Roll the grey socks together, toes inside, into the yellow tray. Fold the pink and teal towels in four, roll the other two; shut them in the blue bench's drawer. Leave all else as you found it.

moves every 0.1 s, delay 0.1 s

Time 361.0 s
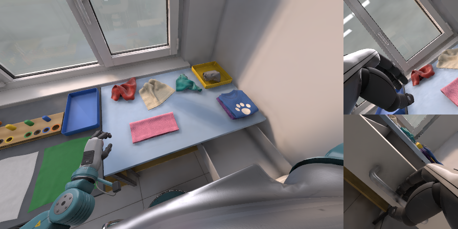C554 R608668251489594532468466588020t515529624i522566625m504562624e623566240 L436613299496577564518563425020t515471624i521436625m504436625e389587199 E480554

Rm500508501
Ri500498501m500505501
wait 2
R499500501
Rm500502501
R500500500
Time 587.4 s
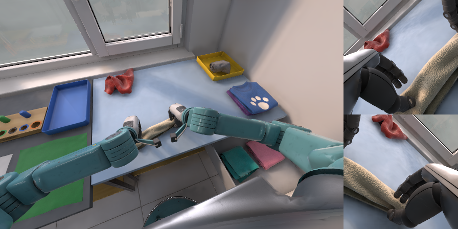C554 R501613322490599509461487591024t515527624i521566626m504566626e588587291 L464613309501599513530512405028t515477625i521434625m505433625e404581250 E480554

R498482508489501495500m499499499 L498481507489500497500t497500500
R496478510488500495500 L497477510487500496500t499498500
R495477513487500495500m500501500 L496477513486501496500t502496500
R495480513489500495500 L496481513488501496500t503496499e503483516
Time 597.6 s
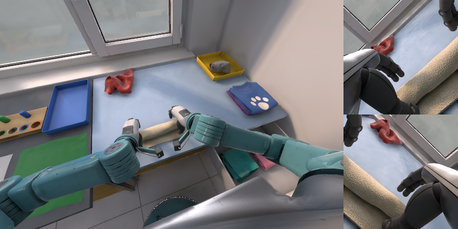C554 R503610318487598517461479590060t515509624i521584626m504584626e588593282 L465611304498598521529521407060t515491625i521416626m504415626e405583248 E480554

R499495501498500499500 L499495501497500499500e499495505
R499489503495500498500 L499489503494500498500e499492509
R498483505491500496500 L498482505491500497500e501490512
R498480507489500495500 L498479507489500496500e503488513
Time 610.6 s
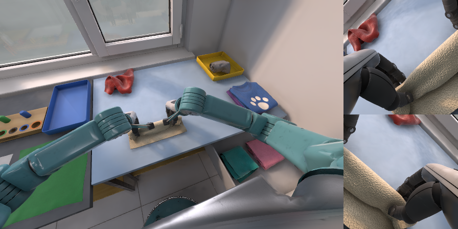C554 R499616326497600492461506592011t516533625i522559625m504559626e579586297 L461615312506600495529493405012t515468624i521442626m504441626e404577254 E480554

R499502504516500507500i499498499 L498502504517500505500t500496499i500503499
R499502504517500507500t499502500 L498502503517500505500t500497499i500503499
R500502502517500507500t499503499 L499502501517500506500m500502499
R501502501517500507500t500505499i500496499 L499503500518499506500t500498500i500503499e499507492
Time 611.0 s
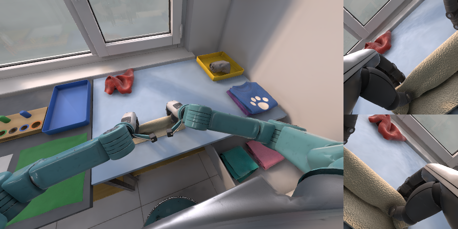C554 R498615329487598516461480590011t516533624i521560625m504559626e585588293 L461615315499598519529519406011t515467624i521441626m504441626e402580250 E480554

R501502501517500507500 L499503500518499505500t500497500m500503499
R500502500517500507500t500505499i500495499m500497499 L499502500517500505500t500496500i500504499
R500502500516500507500 L500502500517500505500
R501502500516500507500e509505483 L500502499517500506500t500498500
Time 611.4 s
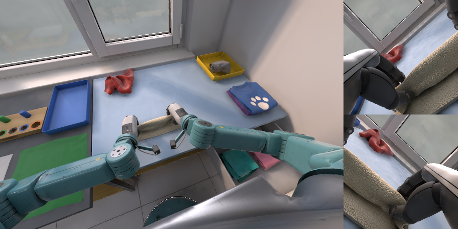C554 R498614329477590538465456582010t516535624i521560626m504559626e590590285 L460615315492590543527544414011t515466624i521441626m504440626e402583247 E480554

R502502499517500507500t500503500 L500502498517500506500
R502502497517500507500t499502500i500496499m500497499 L501502497518500505500i500504499
R502502496517501507500t499501500 L501502496518500505500t500499500e504507494
R501502496516500507500i500496499 L501502496517500505500e505506497
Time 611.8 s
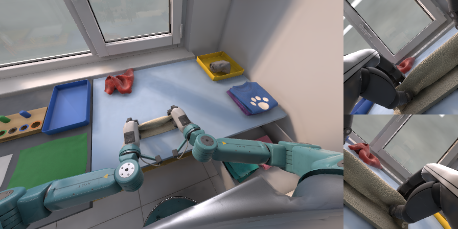C554 R498614329469575558470435569010t516535624i521560626m504560626e594593278 L460614315486576564523565428011t516466624i521441626m504440626e403586243 E480554

R501502497513500506500t499500500 L501501497514500504500
R501502498510500504500 L501501497510500503500
R500501499506500502500 L501501499506500502500
Ri500497499
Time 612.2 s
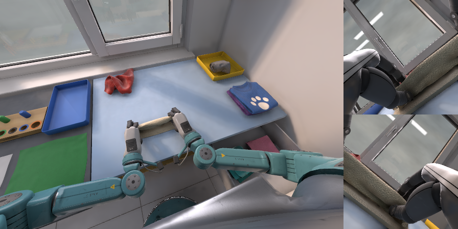C554 R498614328464562570475422557010t516534624i521560626m504559626e594595272 L461614314482562576519578440011t516467625i522441626m504441626e405589241 E480554

Rt499500500m500498499
L500500500
hold
R501500501496500499500t499498500i500499499m500500499
R501498501489500496500t499489501i500509500m500510500e502494509
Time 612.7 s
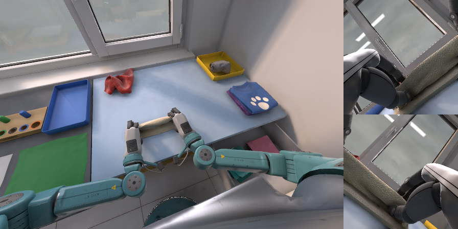C554 R498614328464562570476422557011t516534624i522560626m504559626e594595271 L461614314481561577518579441011t516467625i521441626m504441626e406589241 E480554

R501496500484500493500t499480501i500519500m500516500
R501496498482500492500t499478500i499520500m500518500
R501496497481500492500t500480499i499514499m500515499
R501497497481500492500t499483498
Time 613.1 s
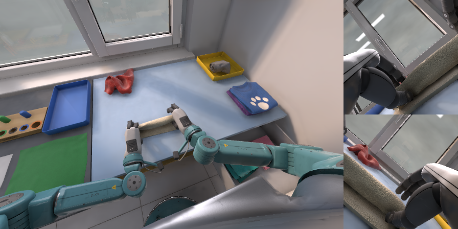C554 R499613327471579554469439573044t516519625i521579626m504577626e594593276 L461614314481561577518579441011t516467625i521441626m504441626e406589241 E480554

R501497498482500492500t499486499e491493522
R500496501482500492500
R498495505481500492500
R496496507481499492500t500503500
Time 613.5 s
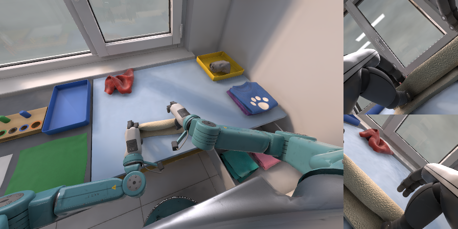C554 R500612326481593531464464586064t515504624i521583625m504583625e591590284 L461614314481561577518579441011t516467625i521442626m504441626e406589241 E480554

R496499509481499492500t500506501
R496501510482500492500t500506501
R497503510482500492500
R497505507481500492500t500502500
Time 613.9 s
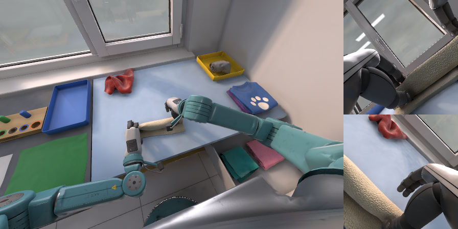C554 R499612329493600504461493592059t515509624i521583625m504583625e583588294 L461614314481561577518579441011t516467625i521442626m504441626e406589241 E480554

R498506504481500493500
R499506502482500493500
R499505501486500494500
R499502501
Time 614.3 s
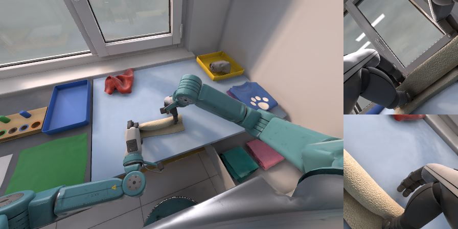C554 R498614330503597478461522590058t515510624i521583625m504583625e574585300 L461614314481561577518579441011t516467625i521442626m504441626e406589241 E480554

hold
hold
R501500499502500501500t500495500i500506500m500506500 L499499500492500498500t499501500i500499500m501500500
R501500497504500502500t500494500 L499497500484500495500t499512501i500487501m500488501
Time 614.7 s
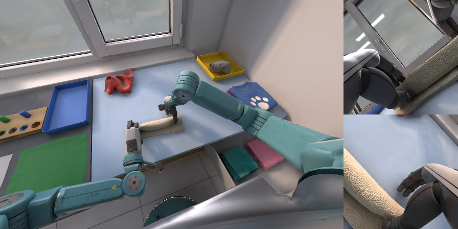C554 R498614330505597475462525589058t515510624i521583625m504583625e572585301 L461614314482562576518578440011t516467625i521441626m504441626e406589241 E480554

R501499496506500502500t500495500 L500495499481500494500t499524500i500477500m500476500
R501499497506500502500 L500495497481500494500t500526499i500474499m500473499e494491507
R502499497506500502500 L501496496481500494500t500524498i500481498e496491509
R502500497505500503500 L501498497481500494500t500521498e498492508
